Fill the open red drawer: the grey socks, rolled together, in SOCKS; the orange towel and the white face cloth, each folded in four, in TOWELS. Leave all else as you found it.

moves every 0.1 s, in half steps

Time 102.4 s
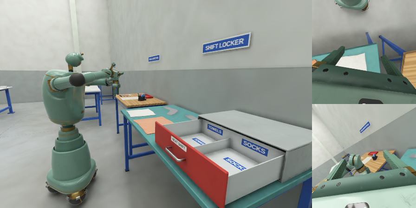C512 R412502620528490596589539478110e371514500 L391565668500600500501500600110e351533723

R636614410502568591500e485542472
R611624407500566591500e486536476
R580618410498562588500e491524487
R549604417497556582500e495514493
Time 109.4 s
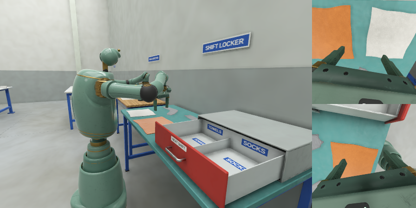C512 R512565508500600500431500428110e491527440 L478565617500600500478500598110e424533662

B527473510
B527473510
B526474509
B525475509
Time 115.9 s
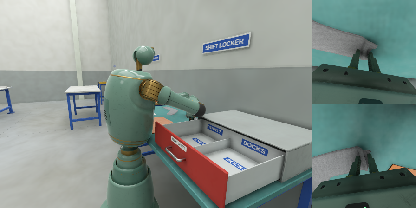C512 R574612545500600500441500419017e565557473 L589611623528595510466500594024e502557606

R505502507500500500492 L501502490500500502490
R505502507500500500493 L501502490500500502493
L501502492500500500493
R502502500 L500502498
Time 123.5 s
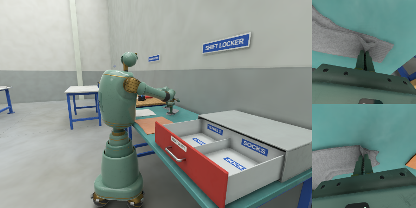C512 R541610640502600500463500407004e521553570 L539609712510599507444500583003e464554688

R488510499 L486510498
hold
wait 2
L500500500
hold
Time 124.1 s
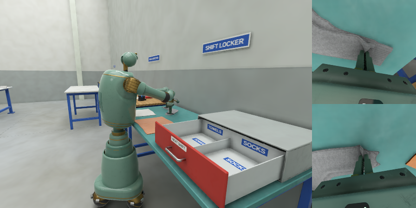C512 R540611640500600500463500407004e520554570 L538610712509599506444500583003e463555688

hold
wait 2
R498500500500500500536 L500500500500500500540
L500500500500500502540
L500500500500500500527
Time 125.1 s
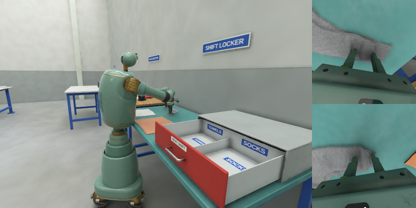C512 R540609640500600500463500407040e521553570 L538608712509599505444500583044e463554689

R499444492 L499444494500496500500
R500442480 L500444482500486500500
R500450460e531474455 L500456466498472500500
R503462438 L501474450498460498500
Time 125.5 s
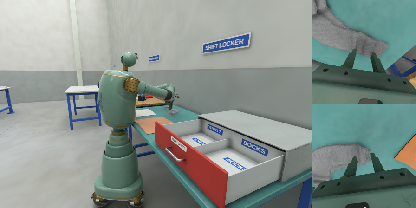C512 R540597636500600500463500407040e526547564 L538598708509599506435501576044e463553690

R505474420 L501488436496448496500
R506480412 L500496428496442496500
R504484408 L500498426496438498500
R504484408 L502500424494438497500
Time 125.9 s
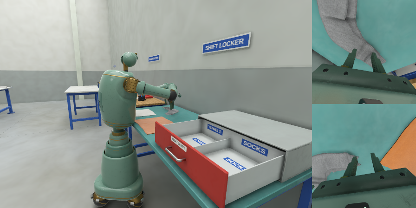C512 R541592618500600500463501407040e532546546 L538596694509599508410505543044e463557688

R506484406 L502500426496438496500
R506484406 L500500426496438496500
R504484406 L500500426496438496500
R504484408 L500500426494440495500
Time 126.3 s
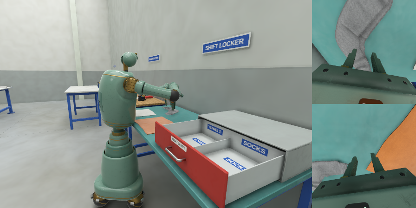C512 R543589598500600500463501407040e534543526 L539596678509599510400509498044e465559683

R506484408 L500500426494440495500
R506484408 L500498428496438496500
R504484408e477494417 L502498428496438498500
R504484408 L500498426496438498500
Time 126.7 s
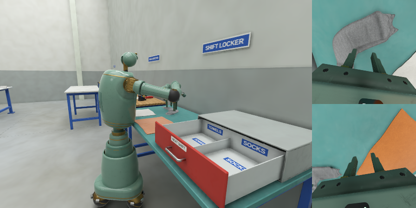C512 R544585579500600500463500407040e530541508 L539596662507599511412511454044e469560677

R506484408 L500500424496438496500
R506484408 L500500426496440496500
R506484410 L500498430494440495500
R505486418 L499498436496444496500
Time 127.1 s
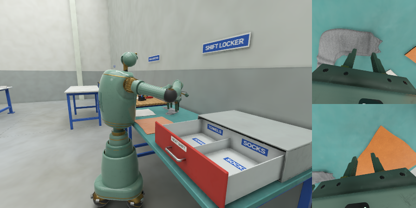C512 R546582559500600500463500407040e523537491 L540597646505599511442512420044e473558669

R504488430 L500500446496454496500
R503490454 L500500462498470498500
R500494480 L500498482498486500500
R498498496
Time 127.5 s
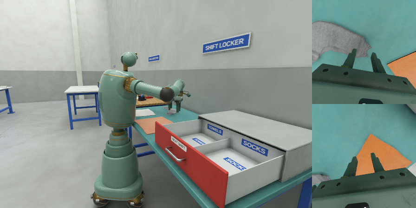C512 R547580549500600500463500407040e518535483 L540597637504599512463512408044e475556665

hold
hold
hold
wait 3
L487522507500512500500
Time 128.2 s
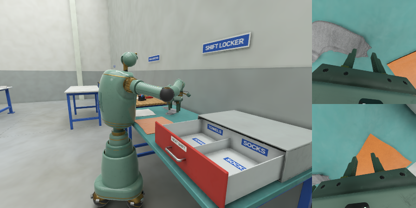C512 R547580549500600500463500407040e518535483 L540596637504599511463512408044e475556665

L479544512500526500500
L479556512500526500500
L483554508500520498500
L492546503500512498500
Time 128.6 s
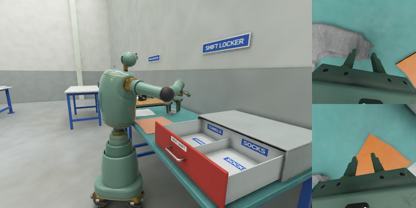C512 R547580549500600500463500407040e518535483 L536607640506599510448512416044e470565668

L496532502
L498516500
hold
L500502500
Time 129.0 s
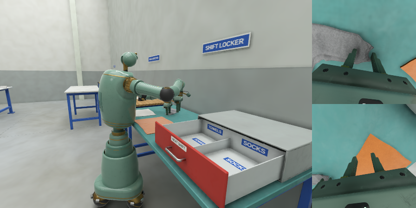C512 R547580549500600500463500407040e518535483 L536612640507599510446512417044e469567668

hold
L500502500500500500460
L502502502500500500460
L503502506500498500463
L503502506
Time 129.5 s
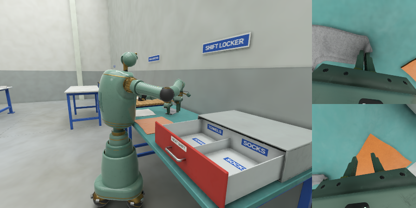C512 R547580549500600500463500407040e518535483 L536612640507599510446512417005e469566668

L505502509500500500500
L505502509
L505502511
L505504511
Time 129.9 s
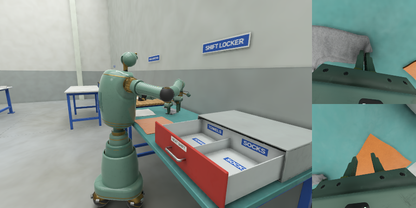C512 R547580549500600500463500407040e518535483 L537612642507599510446512417005e469566668

L503504508
L501502506
hold
hold
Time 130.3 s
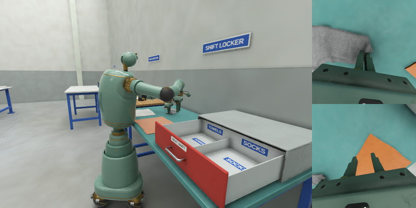C512 R547580549500600500463500407040e518535483 L538612643507599510446512417005e469566668

hold
L491494489
L482484478496500502500
L482472478490500499500
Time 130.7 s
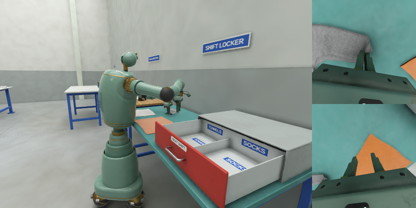C512 R547580549500600500463500407040e518535483 L536610640507599508446510417005e469566668

L489464487482498496500
L500462502472496495500
L510464517462496496500
L515470526454496499500
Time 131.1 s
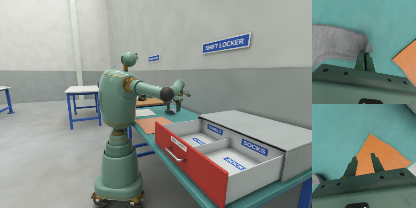C512 R547580549500600500463500407040e518535483 L536602641510598486448493415005e466566674

L517478528447494502500
L517486528445490504500
L515494526445488504500
L515502528447486504500
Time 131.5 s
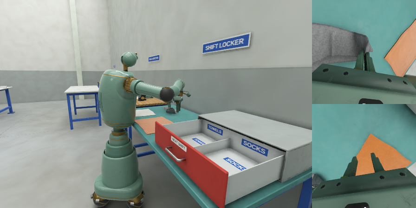C512 R547580549500600500463500407040e518535483 L540600647510585448455457422005e464566678

L517510528449486503500
L515520526460486500500
L514526524470486499500
L510526519480488496500
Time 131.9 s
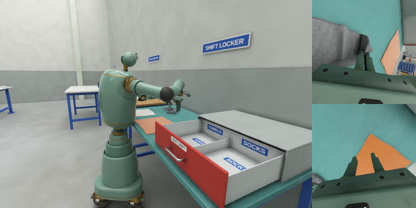C512 R547580549500600500463500407040e518535483 L543604653516567428462436433005e464567677

L509524513490492495500
L503516506
hold
hold
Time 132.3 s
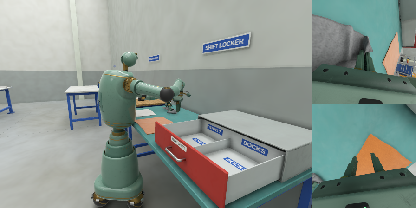C512 R547580549500600500463500407040e518535483 L544607654519565427462436433005e463568677

hold
L500500500500500500537
hold
hold
hold
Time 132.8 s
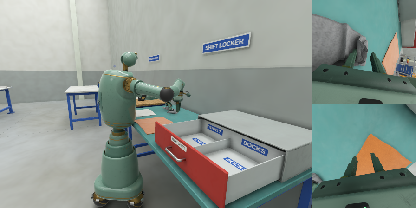C512 R547580549500600500463500407040e518535483 L544606654519565426462436433041e464567677

L499500506
L503488512502500502500
L508472519508500501500
L508456519518502500500
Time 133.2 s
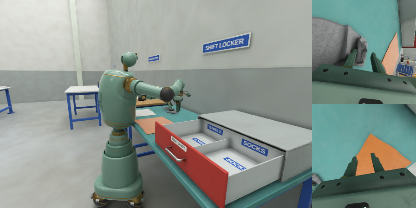C512 R547580549500600500463500407040e518535483 L545603656519567428463437432042e465565678

L504454515534504500500
L501460508548504499500
L496474500557506498500
L491486489561508499500
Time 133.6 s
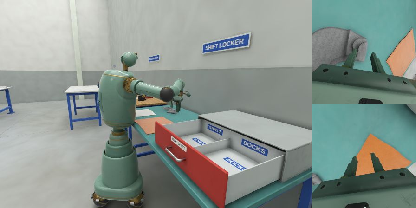C512 R547580549500600500463500407040e518535483 L546595658518586453460462416042e465561681

L490494479561508499500e511496487
L488500477561506499500
L489502475561506499500
L488500477561506499500
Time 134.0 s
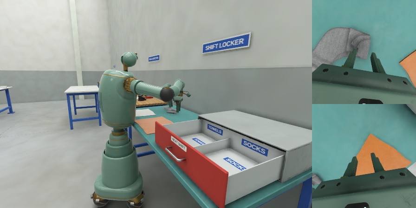C512 R547580549500600500463500407040e518535483 L544595654517598495455503411042e468560677

L490498477556506500500
L492496481546506501500
L495496487530504499500
L496498496514502500500
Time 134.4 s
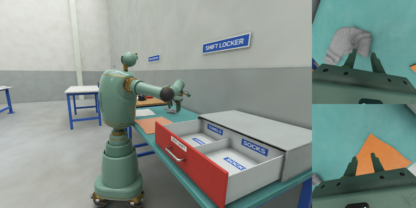C512 R547580549500600500463500407040e518535483 L542595650518594528452533419042e472558671

hold
hold
hold
L507524507500492500500
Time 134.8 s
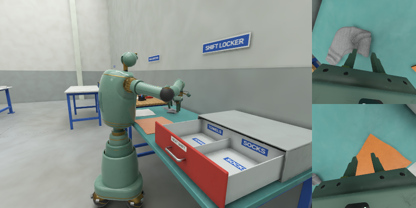C512 R547580549500600500463500407040e518535483 L542595650518594530452535419042e472558671

L515546514500484500500
L513556513500488500500
L507552507500494500500
L502544502
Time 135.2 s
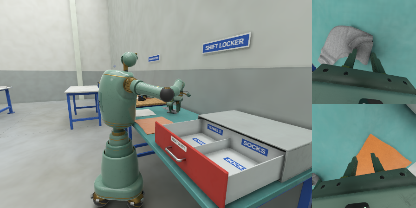C512 R547580549500600500463500407040e518535483 L545607652514594531459534416042e472560668

L500534500
L500520500
hold
hold
hold
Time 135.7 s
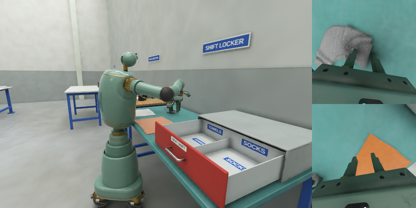C512 R547580549500600500463500407040e518535483 L545610652515594531459534416041e472562667

L500504504500500500460
L501504506
L503504508
L503500506
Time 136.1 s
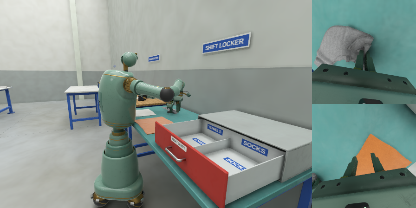C512 R547580549500600500463500407040e518535483 L545611653515594531459534416006e472562667

L501500506
L501500506
L502500504
hold
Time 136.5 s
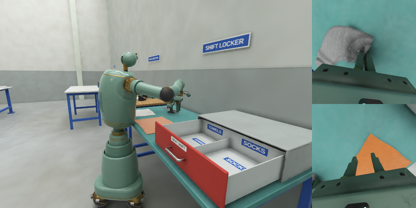C512 R547580549500600500463500407040e518535483 L546611654515594531459534416006e472562667

hold
L495490491492498501500
L490478483483496504500
L493468491471492505500
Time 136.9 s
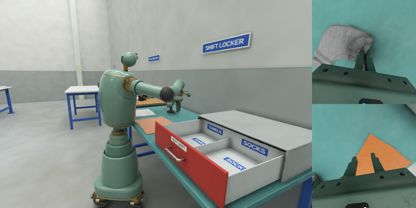C512 R547580549500600500463500407040e518535483 L544608652513596523460526412006e472561668

L500464504462488502500
L506466521454484501500
L509470531450480501500
L512474534448478498500
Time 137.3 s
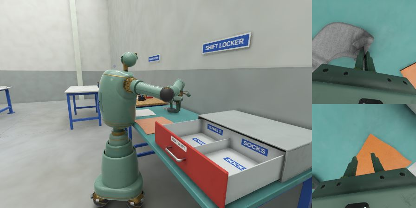C512 R547580549500600500463500407040e518535483 L546601657511599490472494404006e470559674

L513480532446478496500
L511488531446478496500
L510496533448476494500
L512504534451474491500
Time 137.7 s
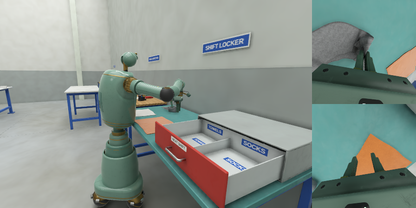C512 R547580549500600500463500407040e518535483 L549599664520587455487457411006e467559680

L514512534455472491500
L513520530463472490500
L511526527473474489500
L507528525485478490500
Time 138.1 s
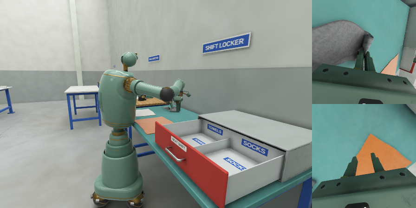C512 R547580549500600500463500407040e518535483 L551604670536572441500437423006e463564682

L504526519495484493500
L503514508498492496500
hold
hold
hold
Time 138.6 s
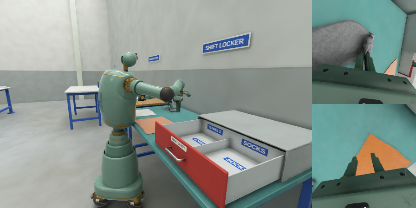C512 R547580549500600500463500407040e518535483 L552606672541570442502436423006e460567682

hold
L498500500500500500538
hold
hold
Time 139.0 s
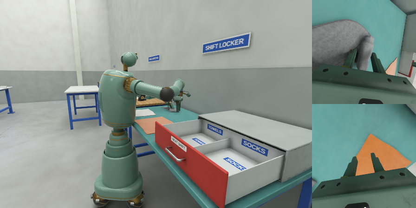C512 R547580549500600500463500407040e518535483 L552606672541570442502436423043e460567682

hold
L499496506
L498482514502500502500
L498466520510502503500
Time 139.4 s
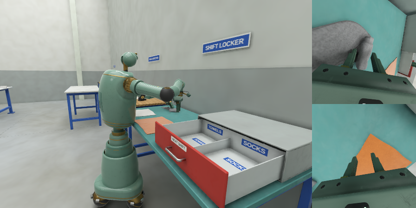C512 R547580549500600500463500407040e518535483 L552604674540571443502437423044e461566683

L495456524521504506500
L496456518535508510500
L497460506549510511500
L497472494559512514500
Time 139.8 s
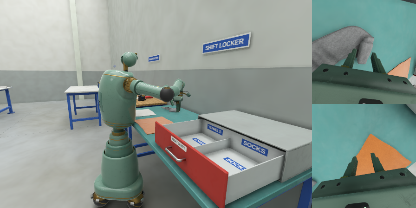C512 R547580549500600500463500407040e518535483 L551595677532588464501462408044e463559686

L496486483563514517500
L497496475563514517500
L497500472563512517500
L497500470563512515500
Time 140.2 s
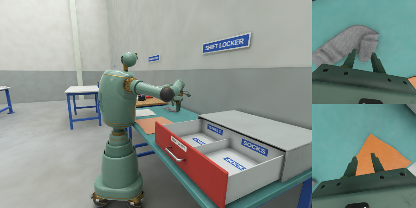C512 R547580549500600500463500407040e518535483 L551594672518598506493508401044e470554680

L499498470563514515500
L499496472557512514500
L499496476547510513500
L500496484533506510500
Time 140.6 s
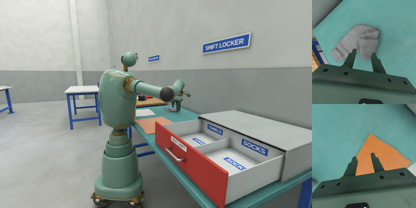C512 R547580549500600500463500407040e518535483 L551594666510590542483543412044e477551668

hold
hold
L498498500500502500500
hold
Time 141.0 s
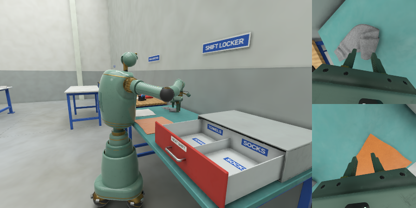C512 R547580549500600500463500407040e518535483 L551593666510588546481547414044e478551665

hold
L513522495497492488500
L523544492496484477500
L521554492496486481500
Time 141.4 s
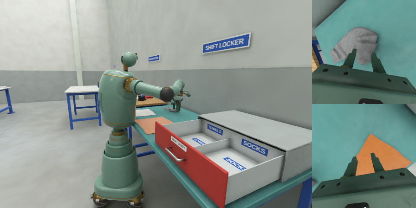C512 R547580549500600500463500407040e518535483 L554600665515588545492547412044e477552664

L513550493497494488500
L504544496499498494500
L500538500
L500520500
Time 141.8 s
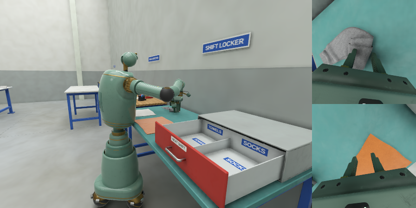C512 R547580549500600500463500407040e518535483 L555608664517588545495546411043e477556661

hold
hold
R500500500
L498504500500500500460
L500504502500500500460
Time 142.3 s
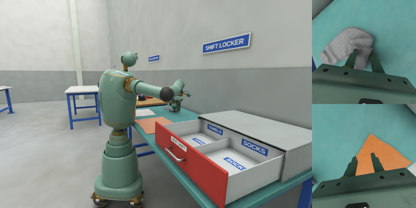C512 R547580549500600500463500407040e518535483 L555609664517588545495546411023e477556661

L499502506500500500490
L499502506500500500495
L499504508500500500493
L499502506
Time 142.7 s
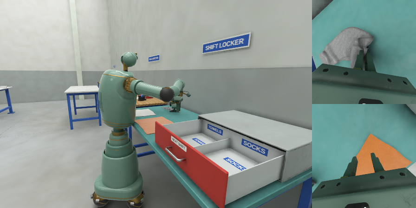C512 R547580549500600500463500407040e518535483 L555609666517588545495546411008e477556662

L499504508
hold
hold
hold
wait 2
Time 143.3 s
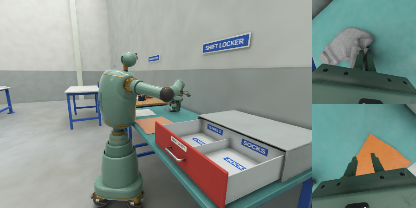C512 R547580549500600500463500407040e518535483 L555610666517588545495546411008e477556662

L497490490490498499500
L496478481478496500500
L495470489466492500500
L494466503456486499500
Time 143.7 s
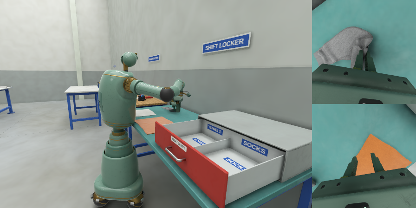C512 R547580549500600500463500407040e518535483 L555606664516593532498533406008e476555665

L494466519450480499500
L494470534446478498500
L494476538446478494500
L492480537447478492500
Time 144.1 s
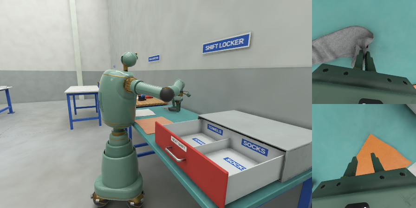C512 R547580549500600500463500407040e518535483 L554600670517599497514494401008e473554675

L492486539447478490500
L494492540447476488500
L493502542449474486500
L493512544451474485500
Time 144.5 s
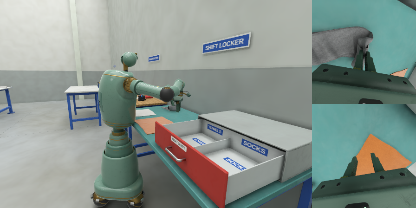C512 R547580549500600500463500407040e518535483 L552598678529589464528456415007e466557683

L493520542461476486500
L494528538473478489500
L495530526485482492500
L496528518494488497500
